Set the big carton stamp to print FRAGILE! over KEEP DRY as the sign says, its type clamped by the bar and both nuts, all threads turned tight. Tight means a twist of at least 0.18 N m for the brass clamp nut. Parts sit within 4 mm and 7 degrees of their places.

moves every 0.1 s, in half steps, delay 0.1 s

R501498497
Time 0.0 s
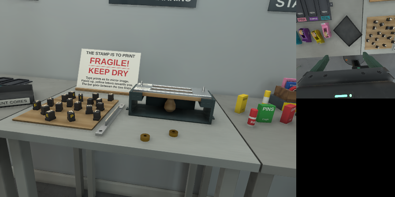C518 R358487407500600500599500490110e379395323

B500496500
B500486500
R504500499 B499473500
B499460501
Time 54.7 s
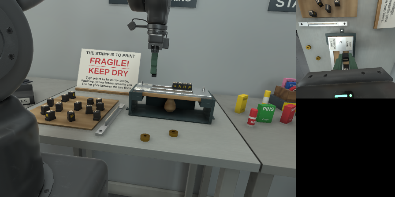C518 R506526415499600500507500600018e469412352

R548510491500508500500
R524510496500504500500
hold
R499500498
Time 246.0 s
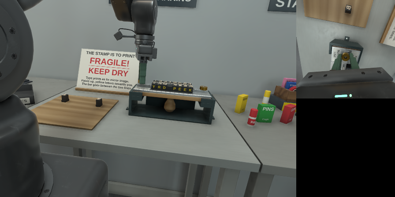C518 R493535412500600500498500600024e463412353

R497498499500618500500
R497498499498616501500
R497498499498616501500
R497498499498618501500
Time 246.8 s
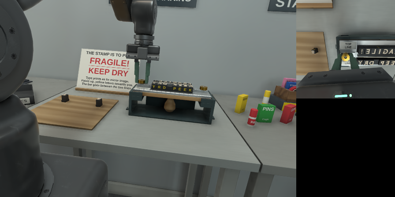C518 R493535412500600500599500484024e463412353

R499498498500618500500
R499498498498618501500
R499498498500618500500
R499498498500618500500
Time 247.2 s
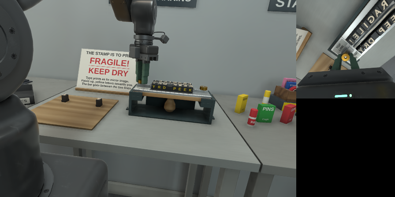C518 R493535412500600500552500414024e463412353

R499498498500616500500
R499498498500616500500
R499498498500618500500
R499498498500618500500
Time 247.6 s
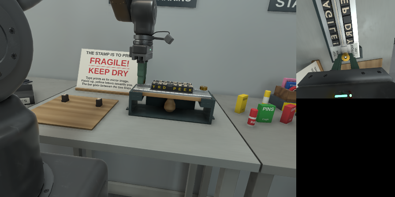C518 R493535412500600500468500405024e463412353

R499498498500616500500
R499498498500614500500
R499498498500598500500
R499498498500576500510
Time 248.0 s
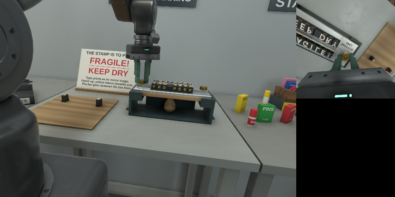C518 R493535412500600500407500463024e463412353

R499498498500544500506
hold
hold
hold
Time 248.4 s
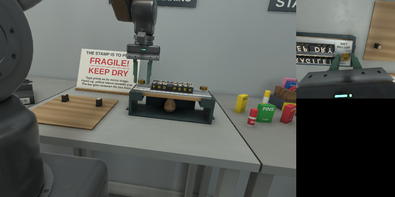C518 R493535412500600500400500499034e463412353

hold
hold
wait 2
R499500498500470500500
R499500498500438500500
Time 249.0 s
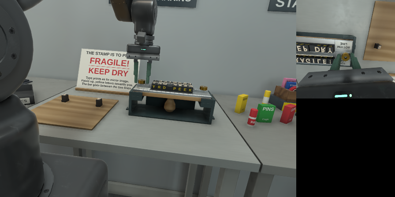C518 R493535412500600500400500498030e463412353

R497498499500412500500
R497498499500394500500
R499498498500384500500
R499498498501384502500
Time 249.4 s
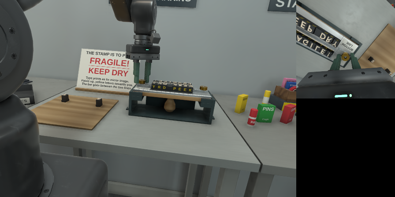C518 R493535412500600500419500441030e463412353

R499498498501384502500
R499498498500382500500
R499498498500382500500
R499500498500384500500
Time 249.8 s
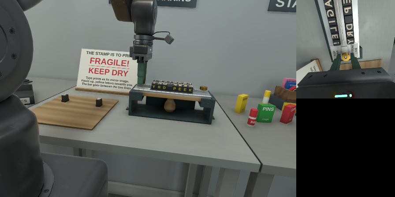C518 R493535412500600500493500400030e463412353

R499500498501384502500
R499498498501382502500
R499498498500382500500
R499498498500382500500
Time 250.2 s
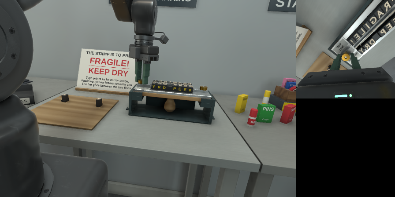C518 R493535412499600500572500430030e463412353

R499500498500384500500
R499498498500384500500
R499498498500382500500
R499498498500382500500
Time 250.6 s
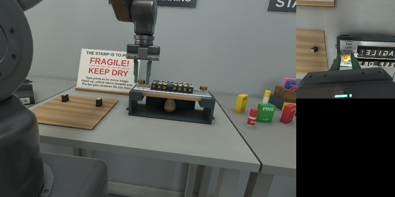C518 R493535412500600500599500510030e463412353

R499500498500384500500
R499498498501384502500
R499498498501382502500
R499498498502382499500
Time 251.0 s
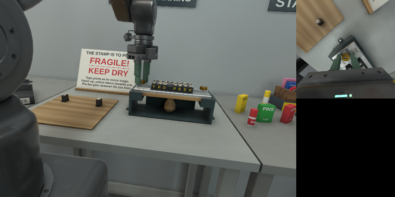C518 R493535412500600499556501583030e463412353

R499500498502382499500
R499498498500384500500
R499498498500384500500
R499498498500386500500
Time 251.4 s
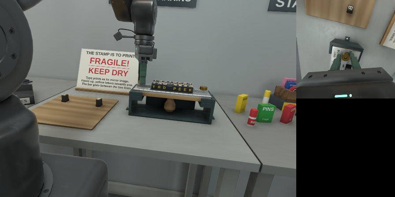C518 R493535412500600500473500596030e463412353

R499500498500402500500
R499500498500424500484
R499498498500458500500
R499498498500486500500
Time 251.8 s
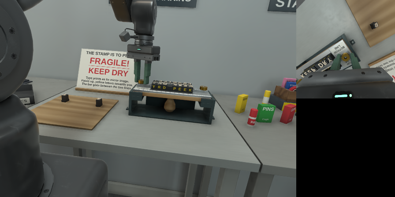C518 R493536412500600500416500554030e463412353

hold
hold
hold
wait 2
R499498498500528500500
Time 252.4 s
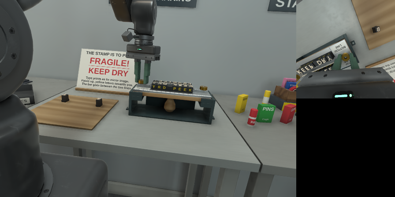C518 R493535412500600500413500549025e463412353

R499498498500560500500
R499498498502588499500
R499500498502608499500
R499500498500616500500
